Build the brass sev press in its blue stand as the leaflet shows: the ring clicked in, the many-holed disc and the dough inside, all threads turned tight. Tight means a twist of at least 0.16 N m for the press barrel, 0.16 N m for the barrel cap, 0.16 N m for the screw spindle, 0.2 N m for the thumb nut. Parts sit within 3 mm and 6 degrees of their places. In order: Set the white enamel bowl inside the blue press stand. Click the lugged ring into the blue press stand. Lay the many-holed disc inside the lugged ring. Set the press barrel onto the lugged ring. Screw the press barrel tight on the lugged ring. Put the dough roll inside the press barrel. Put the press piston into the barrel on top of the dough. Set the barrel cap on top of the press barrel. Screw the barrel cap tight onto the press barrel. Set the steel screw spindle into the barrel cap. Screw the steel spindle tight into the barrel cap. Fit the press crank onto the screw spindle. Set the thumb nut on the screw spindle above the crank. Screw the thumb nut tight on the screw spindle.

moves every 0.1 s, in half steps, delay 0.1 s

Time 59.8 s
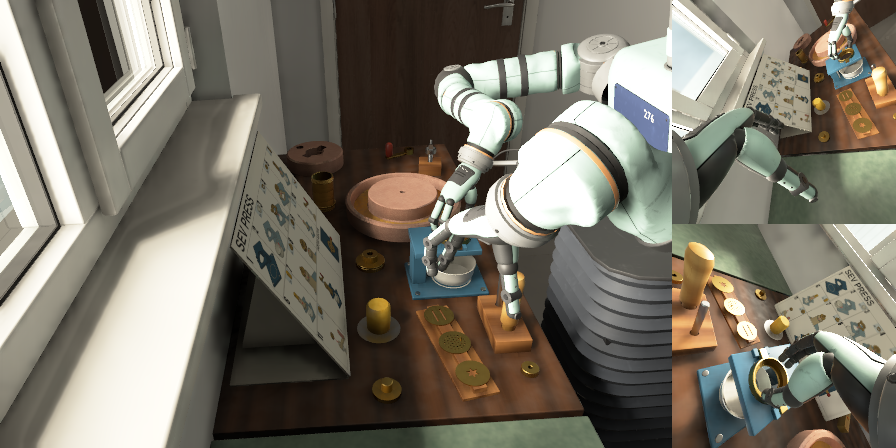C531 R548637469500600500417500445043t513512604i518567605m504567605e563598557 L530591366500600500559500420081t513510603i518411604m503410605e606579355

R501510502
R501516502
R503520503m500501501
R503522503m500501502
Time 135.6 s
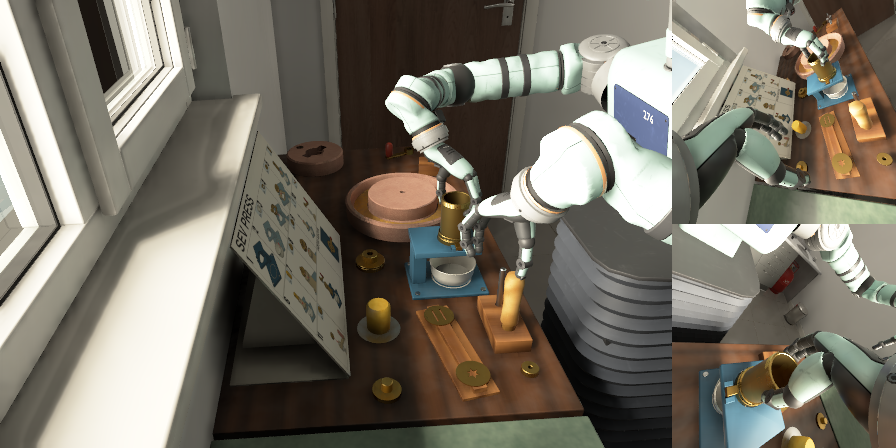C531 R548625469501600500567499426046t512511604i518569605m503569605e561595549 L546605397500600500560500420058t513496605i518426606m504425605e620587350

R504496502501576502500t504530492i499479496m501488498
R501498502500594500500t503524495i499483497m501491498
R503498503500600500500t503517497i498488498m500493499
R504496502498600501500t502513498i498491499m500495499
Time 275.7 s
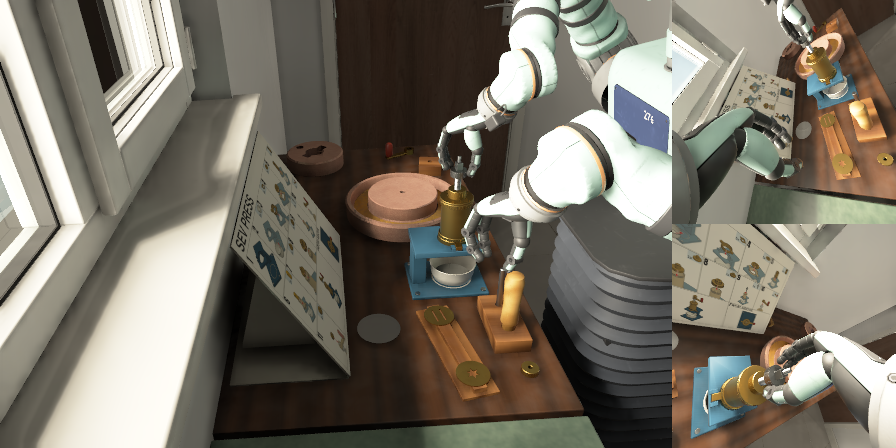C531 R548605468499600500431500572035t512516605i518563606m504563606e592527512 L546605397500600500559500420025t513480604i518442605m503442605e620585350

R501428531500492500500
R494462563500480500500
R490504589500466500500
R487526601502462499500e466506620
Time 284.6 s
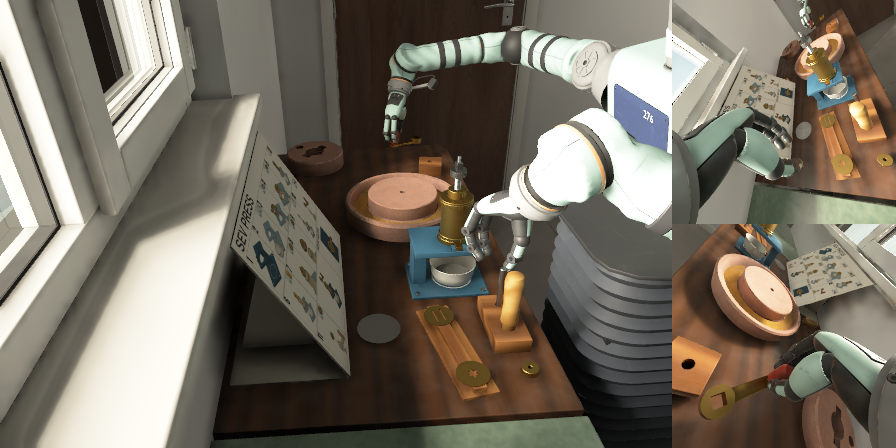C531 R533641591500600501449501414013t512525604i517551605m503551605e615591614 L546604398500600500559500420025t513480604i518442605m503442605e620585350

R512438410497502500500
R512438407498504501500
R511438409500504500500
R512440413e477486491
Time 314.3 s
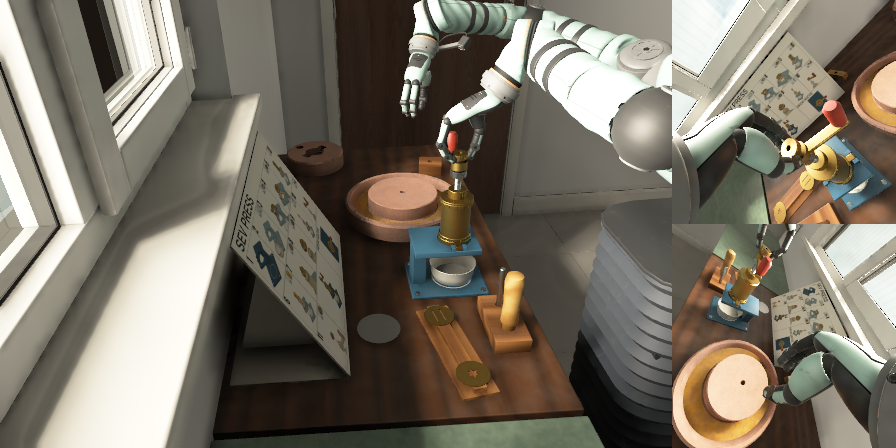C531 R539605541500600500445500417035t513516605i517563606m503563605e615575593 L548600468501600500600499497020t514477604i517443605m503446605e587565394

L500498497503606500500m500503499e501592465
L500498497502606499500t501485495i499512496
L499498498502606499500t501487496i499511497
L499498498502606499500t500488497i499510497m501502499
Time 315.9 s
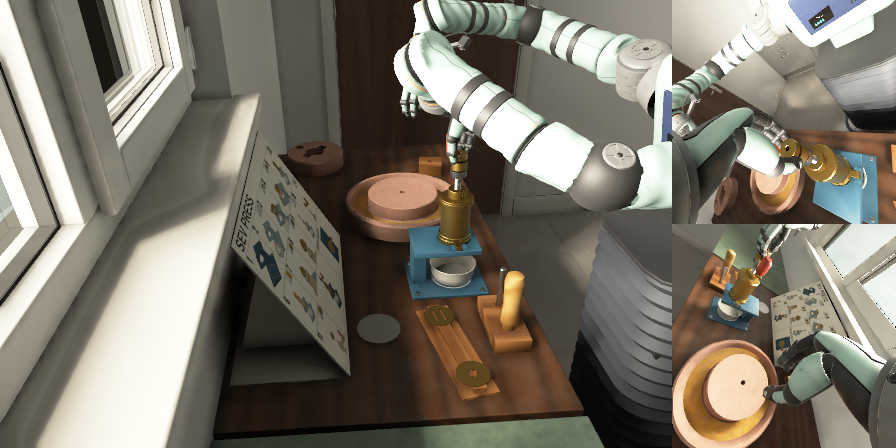C531 R539605541500600500445500417035t513516605i517563606m503563605e615575593 L547600469500600500436500423025t514478605i517440606m504442605e582583409

L503498497500442500500t500503500i500500499m500498500
L503498495500416500500t499502500i501501500
L503496495501400502500m500499500e515528432
L503496497501392502500t499501500
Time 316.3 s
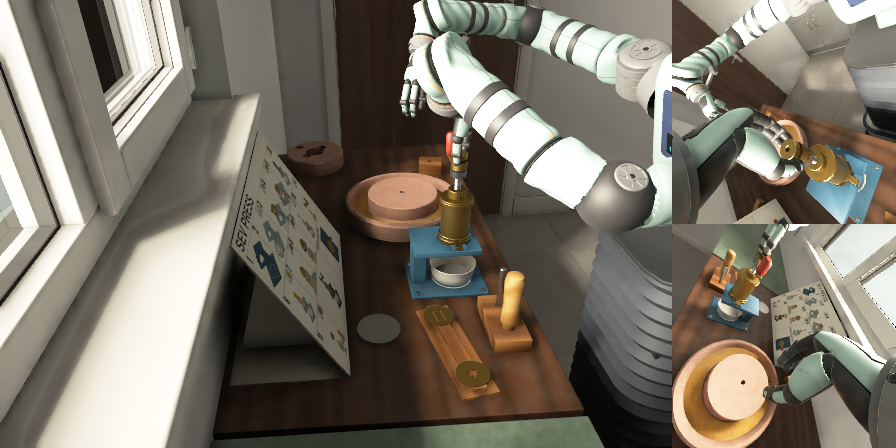C531 R539605541500600500445500417035t513516605i517563606m503563605e615575593 L548600469500600499471499404030t514481605i517438605m504440605e583587399

L504496499501392502500
L503498500501392502500e513474460
L503496500503390500500
L503496500503392500500
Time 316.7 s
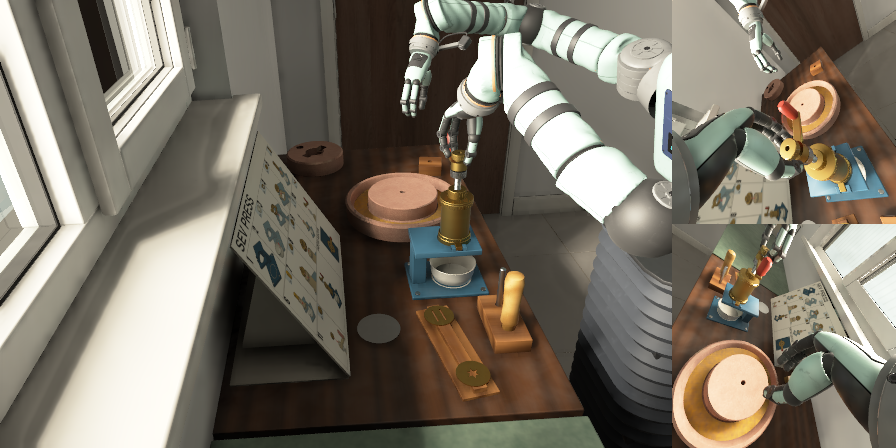C531 R539605541500600500445500417035t513516605i517563606m503563605e615575593 L548600468500600499550499414031t513482605i518439606m504439605e586585387

L503496500501392502500
L504496499500392500500e497422548
L504496499500390500500
L502496499498390501500
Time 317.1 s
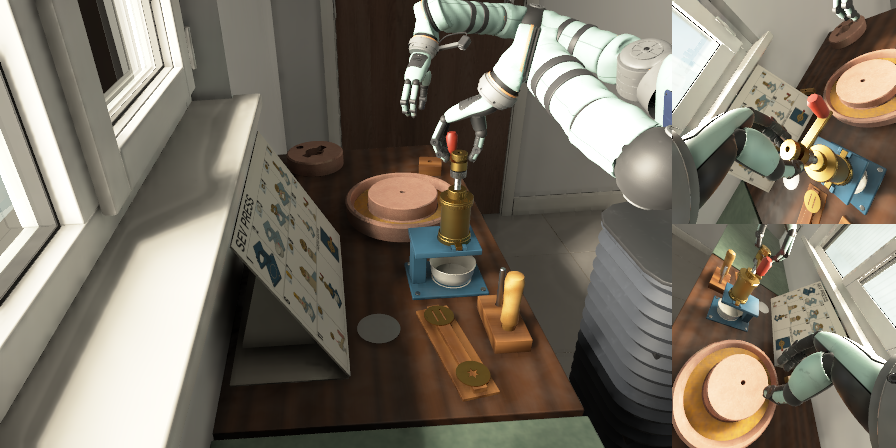C531 R539605541500600500445500417035t513516605i517563606m503563605e615575593 L548600469501600500598499478031t513482605i518439606m504439605e587569391

L502496499498392501500t500497500i500504500m500502500
L502494499498396501500t500495500i500506500m500505500
L503494497498408501500t500495500i500506500
L504494499500444500500t500499500i500502500m500499500
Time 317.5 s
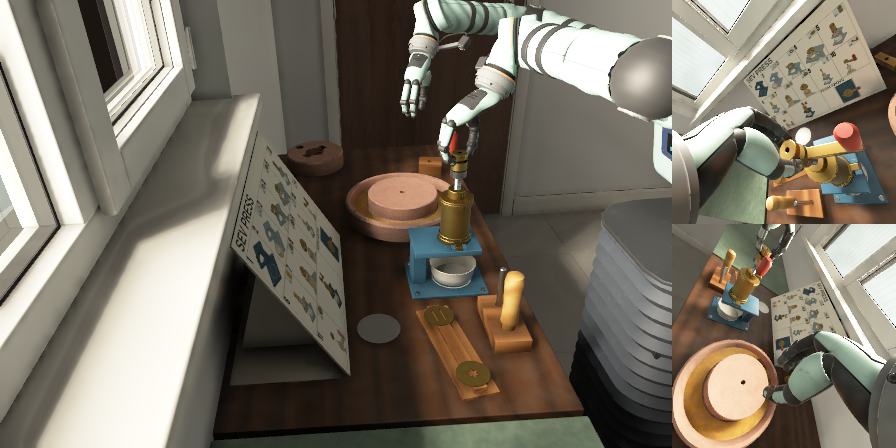C531 R539605542500600500445500417035t513516605i517563606m503563605e615575593 L548601469500600500583500556027t512480605i518442606m504441605e590550410

L502494499500484500500t501491498i499505498m500500499
L502496496500524500500t502483495i499511496m500503498e497504484
L505498496500556500500t502478492i499515495m500506498
L505498496500584500500t502476491i500515495m500506498
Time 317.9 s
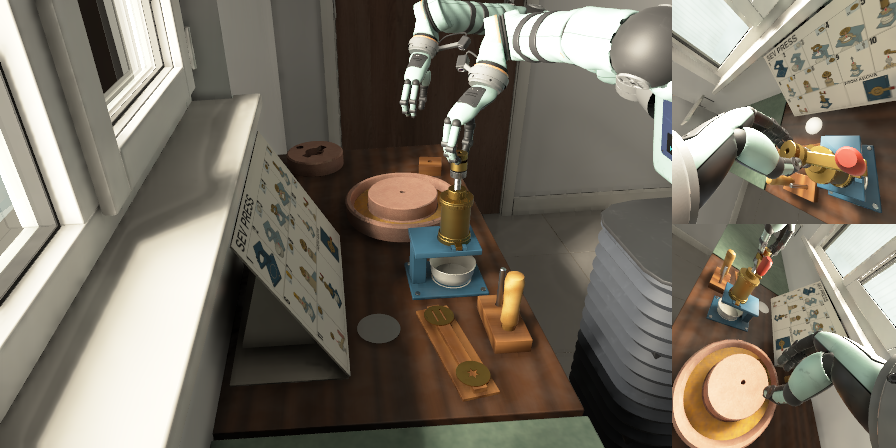C531 R539605542500600500445500417035t513516605i517563606m503563605e615575593 L548600469500600500573500569022t513478604i518445605m504443604e592545415

L503498497502600499500e471586403
L502498496502606499500t501477492i499517494m500506499
L500496494502610499500t501479493i498516495
L502496496500610500500t501481494i498515495m500505499
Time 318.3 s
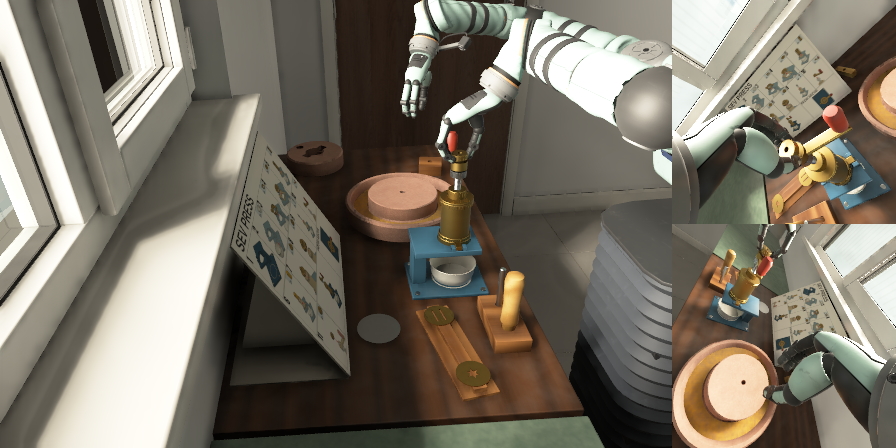C531 R539605541500600500445500417035t513516605i517563606m503563605e615575593 L548600469500600500600500506019t513476604i519445605m503445604e588560397

L502498496501610502500t500483495i499512497m500503499
L502498496503608500500t499486496i500510497m500502499e499588472
L500498494502608499500t499489497i500508498
L499498496502608499500t499491498i500507498m501501500
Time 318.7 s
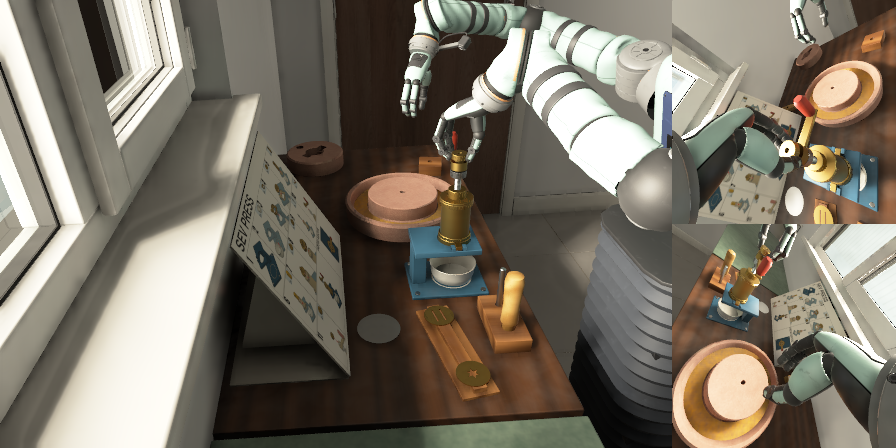C531 R539605541500600500445500417035t513516605i517563606m503563605e615575593 L548600469500600499572499431020t513477604i518444606m503445604e587579386

L500498497503610500500t498493498i499507498
L500498497503610500500t498492498i499508498
L500498497502608499500m500502499
L500496497500604500500t499491498i500509498
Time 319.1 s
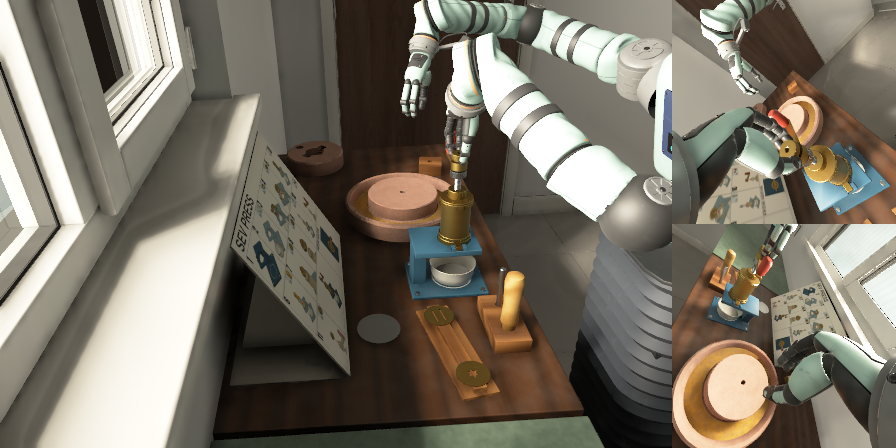C531 R539605541500600500445500417035t513516605i517563606m503563605e615575593 L548600469500600499500499400021t513477604i518444606m504444605e585586392

L500498497501592502500t499493498i500507498
L502498499501556502500t500498499i500502499m500501500
L503498497500522500500t500501500i499499500m500499500
Lt500501500m500498500
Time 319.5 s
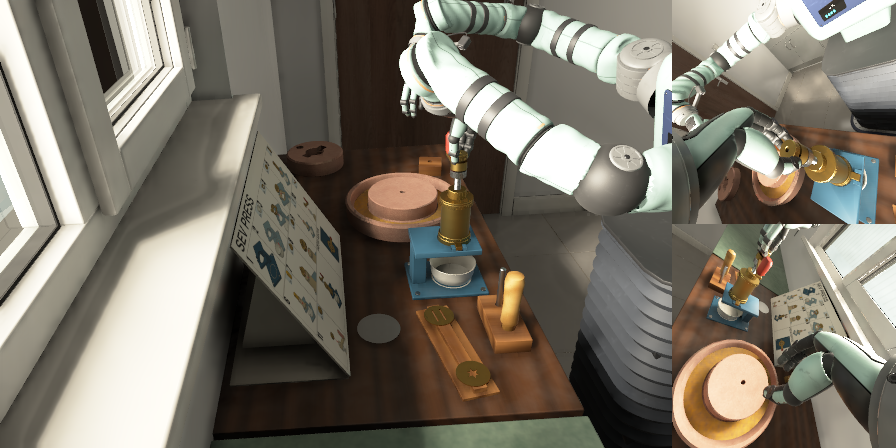C531 R539605542500600500445500417035t513516605i517563606m503563605e615575593 L548600469500600500441500419021t513477604i518444606m504444605e582582406

Lt499502500i500498500m500498500
Lt500503500i500498500m500497500
Lt500504500i500497500m500496500
Li500497500m500498500
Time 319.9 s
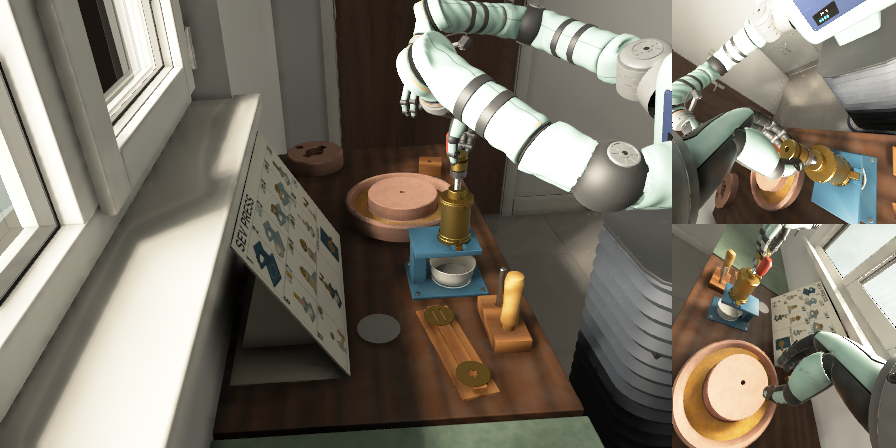C531 R539605541500600500445500417035t513516605i517563606m503563605e615575593 L548600469500600500439500421027t513480604i518441606m503441605e582582407

L503496497
hold
Li500500499
Li500501500
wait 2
L503498497500472500500
L503498497500440500500e505530454
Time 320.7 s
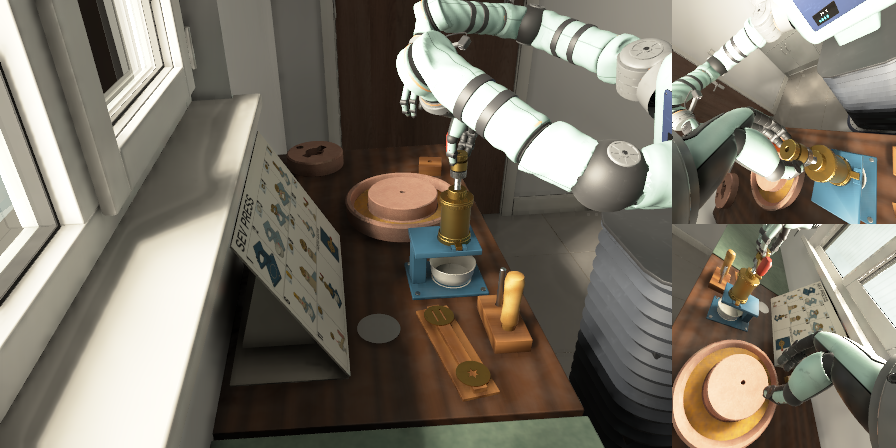C531 R539605541500600500445500417035t513516605i517563606m503563605e615575593 L548600468500600500439500421031t513482604i518439606m503439605e582582407

L503496497501416502500
L503496497501400502500
L503496497501394502500m500499501
L504496499501394502500
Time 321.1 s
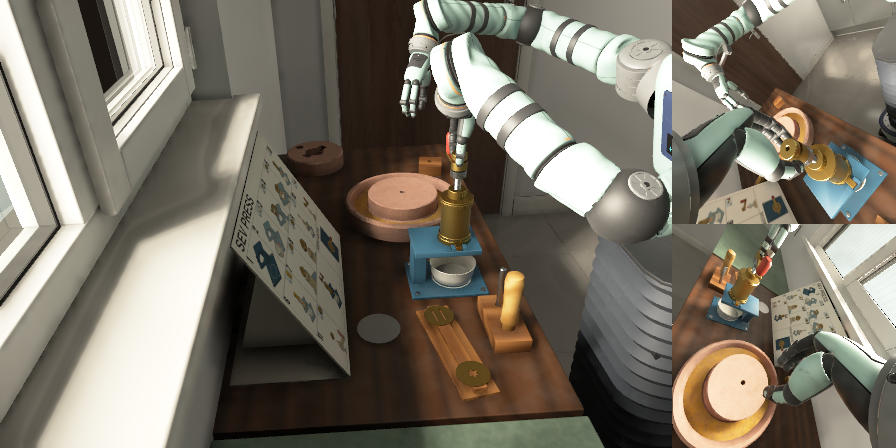C531 R539605541500600500445500417035t513516605i517563606m503563605e615575593 L548600468500600499494499400031t513482604i518439606m503439605e584587394

L504496499501392502500e514468467
L503496500503394500500
L503498500503394500500
L504498499500392500500
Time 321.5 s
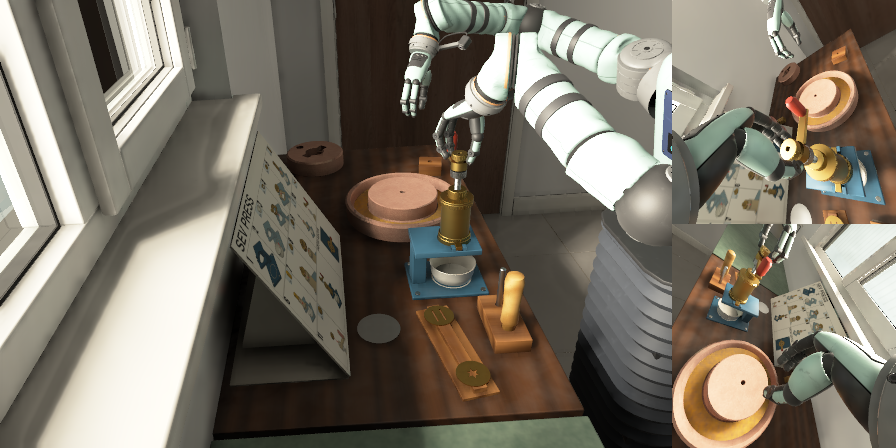C531 R539605541500600500445500417035t513516605i517563606m503563605e615574593 L548600469500600499569499427031t513482604i518439606m503438606e587579385

L502496499500392500500
L502494499500392500500
L503496500498392501500
L503496500498394501500t500498500i500504500m500504500
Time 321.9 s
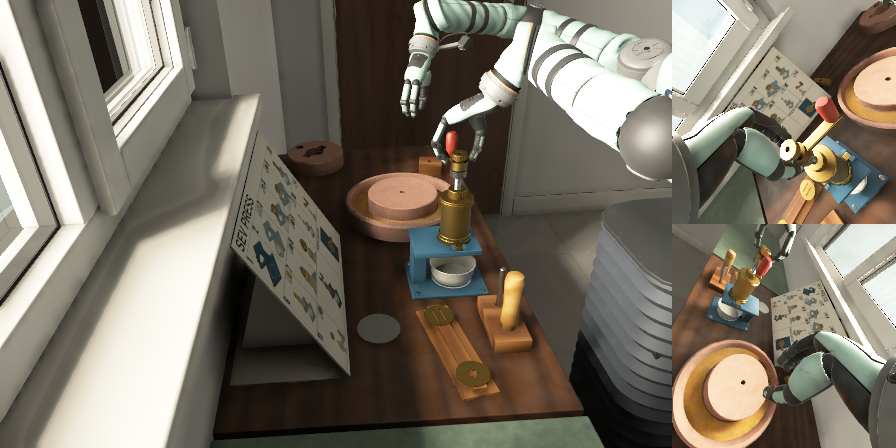C531 R539605541500600500445500417035t513516605i517563606m503563605e615575593 L548601469501600500600499500031t513482604i518439606m503438606e588561395

L503494497498398501500t500495500i500506500m500506500
L503494497498408501500m500506500
L503494497498444501500t500496500
L503494497500484500500t501493498i500506498m500502498e499502520
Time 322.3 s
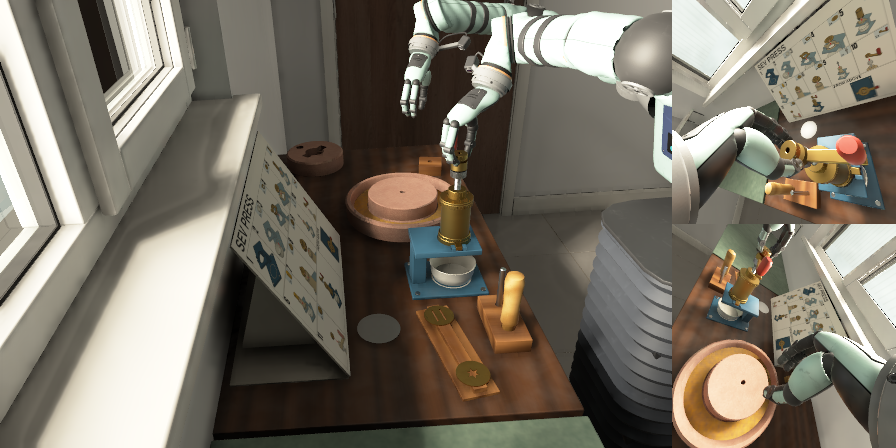C531 R539605542500600500445500417035t513516605i517563606m503563605e615575593 L548600469500600500573500568024t512480605i518444606m503443606e593545415

L503496497500524500500t502483495i499512496m500505497
L503498497500556500500t502478493i499515495m500506497
L503498497502582499500t502479493
L503496497502600499500t502478493i499516495m500506499
